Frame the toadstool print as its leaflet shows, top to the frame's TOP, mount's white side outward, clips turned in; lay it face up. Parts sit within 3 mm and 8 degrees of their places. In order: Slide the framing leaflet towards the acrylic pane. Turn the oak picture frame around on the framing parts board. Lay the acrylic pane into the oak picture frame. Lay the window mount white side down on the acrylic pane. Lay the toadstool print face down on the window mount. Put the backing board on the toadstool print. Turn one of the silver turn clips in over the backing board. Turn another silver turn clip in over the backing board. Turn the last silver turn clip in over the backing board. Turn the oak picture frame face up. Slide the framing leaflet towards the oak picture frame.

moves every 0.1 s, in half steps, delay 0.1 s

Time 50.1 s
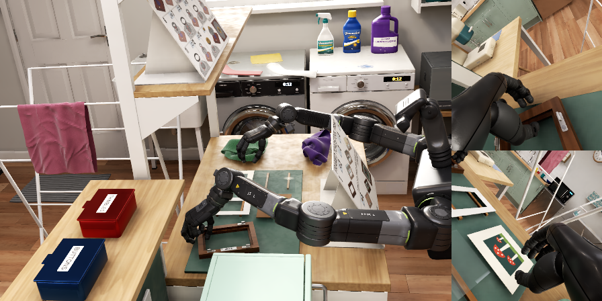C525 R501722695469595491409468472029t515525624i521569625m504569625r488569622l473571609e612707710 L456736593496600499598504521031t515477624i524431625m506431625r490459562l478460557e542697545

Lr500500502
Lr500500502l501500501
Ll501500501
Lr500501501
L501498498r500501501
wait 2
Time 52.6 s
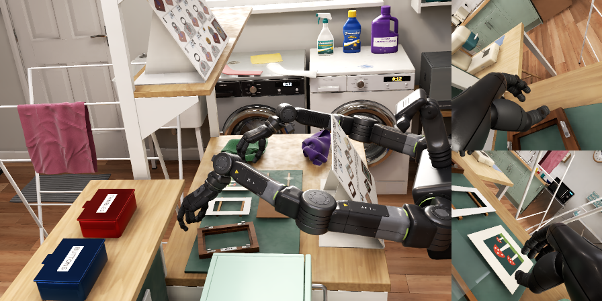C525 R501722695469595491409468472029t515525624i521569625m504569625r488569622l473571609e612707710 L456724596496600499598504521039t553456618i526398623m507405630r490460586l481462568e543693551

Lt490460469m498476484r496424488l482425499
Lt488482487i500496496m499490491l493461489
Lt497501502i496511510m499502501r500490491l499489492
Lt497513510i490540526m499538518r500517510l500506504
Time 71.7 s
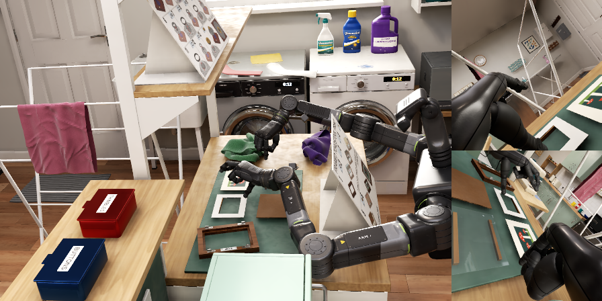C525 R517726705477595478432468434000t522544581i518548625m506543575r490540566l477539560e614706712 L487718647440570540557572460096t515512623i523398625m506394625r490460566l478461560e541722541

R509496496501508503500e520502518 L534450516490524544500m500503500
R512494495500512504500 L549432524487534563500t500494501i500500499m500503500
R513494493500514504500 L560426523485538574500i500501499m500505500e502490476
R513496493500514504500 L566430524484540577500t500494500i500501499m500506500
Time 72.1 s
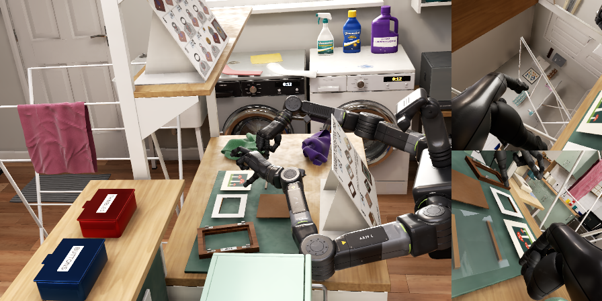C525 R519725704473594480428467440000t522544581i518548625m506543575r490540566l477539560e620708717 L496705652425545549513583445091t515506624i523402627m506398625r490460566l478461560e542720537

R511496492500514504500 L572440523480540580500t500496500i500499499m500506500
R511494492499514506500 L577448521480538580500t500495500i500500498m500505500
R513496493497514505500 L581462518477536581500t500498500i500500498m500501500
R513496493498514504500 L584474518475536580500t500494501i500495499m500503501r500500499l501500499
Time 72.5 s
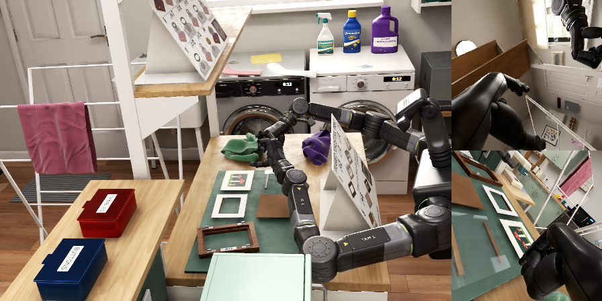C525 R520725703469593482424464447000t522544581i518548625m506543575r490540566l477539560e626709721 L509694656424513564460568439082t515501624i523405627m506404625r490460566l478461560e542719534

R513496493500514504500 L585486516473534581500t500497500i500496499m500503500r500499500l501500500
R512496490500514504500 L578496515473532581500t500495500i500504499m500505500
R514498491500514504500 L575508513470532581500m500505500r500500501
R513498493500514504500 L567518511469532579500t500496500i501505499m500505500
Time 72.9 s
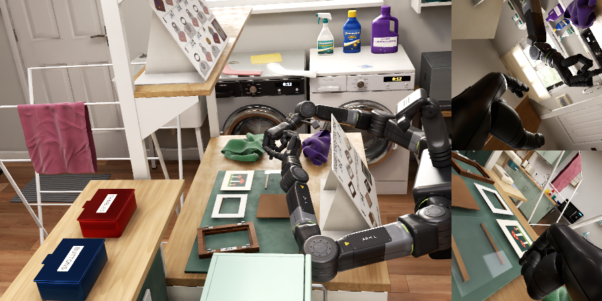C525 R522724702464592485419462455000t522544581i518548625m506543575r490540566l477539560e632710724 L527691661442487581419518445075t515497624i523406627m506408625r490459566l479461560e542718533

R510500494500514504500e522494510 L557526508466530580500t500496500i501506499m500505500
R511502492500512504500e520492509 L547532505463530578500t500496500i500511500m500505500
R511502492500514504500 L534538500461530577500t500496500i500511500m500505500
R511502492500514504500 L522542498460528574500t500494500i500510500m500507500
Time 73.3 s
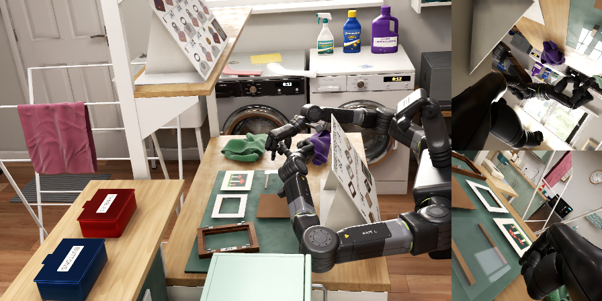C525 R524725701460591489416459464000t522544581i518548625m506543575r490540566l477539560e638708727 L540698663475485596418450471061t515492624i524417626m506415625r490460566l479461560e542709535

R511502492500514504500 L506544494456526574500t500496500i500505500m500505500
R511502492499514506500 L495540488451526574500t500494500i500505500m500507500
R513502493499514506500 L481536481449526570500t500491500i500505500
R511504492500512504500 L469532477447524569500t500494500i500505500m500505500
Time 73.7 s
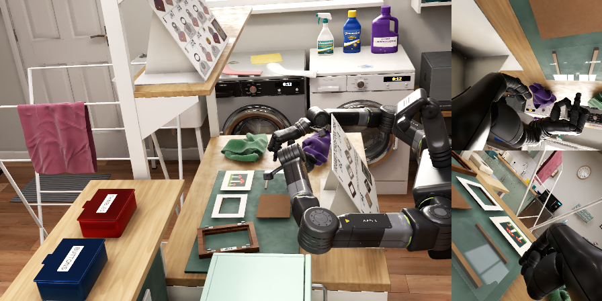C525 R526726700456589493415455472000t522544581i518548625m506543575r490540566l477539560e642707728 L540707661495506600449414502049t515486624i524423626m506422625r490460567l479461560e542700539

R509506491500512504500 L458530473447520565500t500491500i500506500m500505500
R509512491499512502500 L457528475450516559500t500496500i500506500m500505500
R508520493499508502500 L464532483459512546500t500496500m500505500
R505524496501506503500 L472536492469508533500t500499500i500501500m500501500
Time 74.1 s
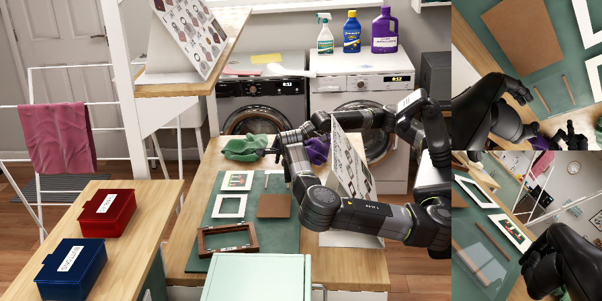C525 R528729699453588496414453480000t522544581i518548625m506543575r490540566l477539560e645708729 L531716656499542591498409542033t515478625i524431626m506428625r490460566l479461560e545686548

R504522497e502504501 L486534501482504517500t500494499i500503499m500503499r500500498l500500499
R502512496 L495526504492502507500t500498500i500500499m500502500r500500499l500501500
R502502496500500500500 L502514501t500497500i500502500m500502500
L501504498t500493498i499503499m500504499r500500498l500500498
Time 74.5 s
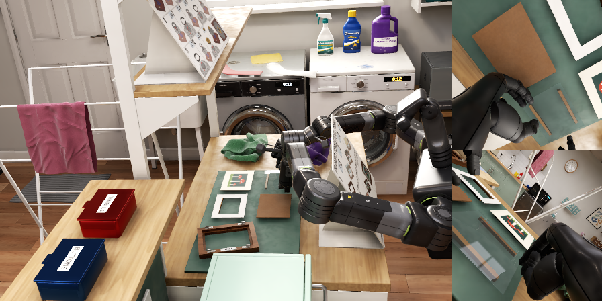C525 R528733699452588497414453482000t522544581i518548625m506543575r490540566l477539560e646709730 L529723656497550587506414550028t515474624i524432625m506431625r490460565l479461560e545686552

Lt500501500i500499501m500501500r500500501l500499500
Lt500502500
Ll500500501
Li500499500
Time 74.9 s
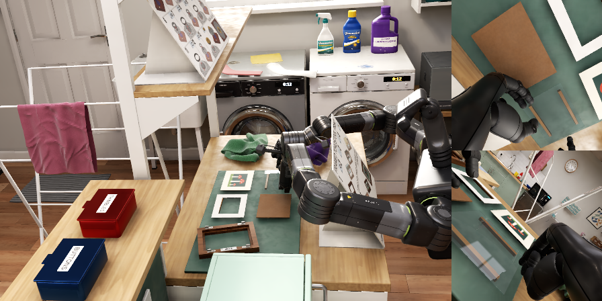C525 R528733699452588497414453482000t522544581i518548625m506543575r490540566l477539560e646709730 L529723656497550587506414550028t515475624i524432626m506432625r490460566l479461559e545686552

hold
R500496496
L500498496
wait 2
R501498498 L501496498
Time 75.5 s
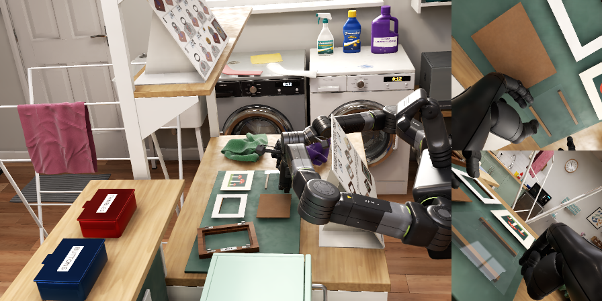C525 R528733699452588497414453482000t522544581i518548625m506543575r490540566l477539560e646709730 L529723656497550587506413550028t515475624i524432625m506432625r490460566l479461559e545686552

hold
R501500498
R501502498
R501506498
R501510498
R501512498
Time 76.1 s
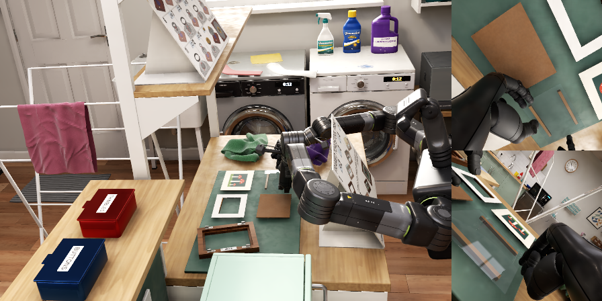C525 R528734699452588497414453482000t522544581i518548625m506543575r490540566l477539560e646709730 L529723656497550587506413550028t515475624i524432625m506432625r490460566l479461559e545686552

R502512496 L503498499501500503500
R502508496
R501508498 L502498496500500500500
R501508498
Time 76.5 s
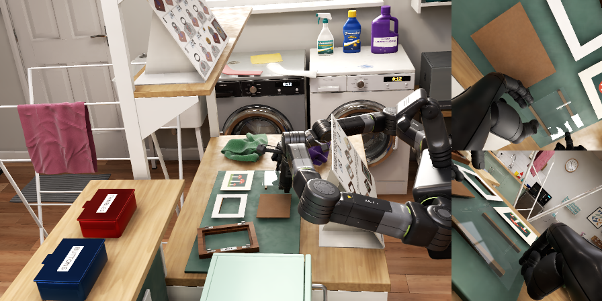C525 R528736699452588497414452482000t522544581i517548625m506543575r490540566l477539560e646710730 L529723656496549587507413550028t515475624i524432625m506432625r490460566l479461559e545685552

hold
L501498498
hold
Ri500499499
L500496500
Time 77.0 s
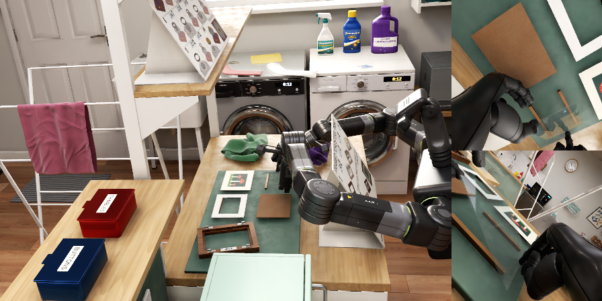C525 R528737699452588497414452482000t522544581i517549625m506543575r490540566l477539560e646711730 L529723656497550587506414550028t515475624i524432625m506432625r490460566l479461559e545686552

Ri500498499 L502494508t500496499i500503499m500502499r500500499
Ri499502501 L504494518t500499500i500502500m500502500r499500500
Ri499503501 L505500532t500499500i500501500m500501500
Ri499500500 L504506539t500495500i500502500m500502500r500500499l500500499
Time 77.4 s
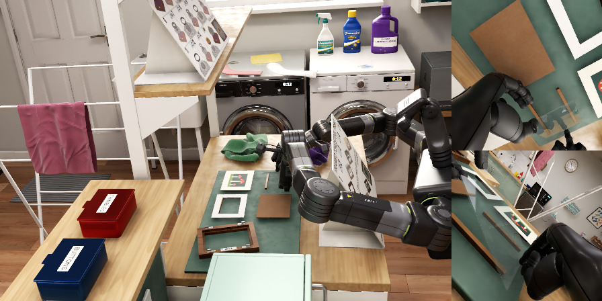C525 R528737699452588497414452482000t522544581i517549625m506543575r490540566l477539560e646711730 L529722658497550587506414550024t515473624i524433625m506433625r490460566l479461559e545685554

Ri500496499 L504510534t500497500i500504500m500504500r500499500l501500500
L506508523t500492500i500509500m500509500
Ri500496499 L503504511t500498500i500504500m500504500r500500501l500500501
Lt500498500i500505500m500504500
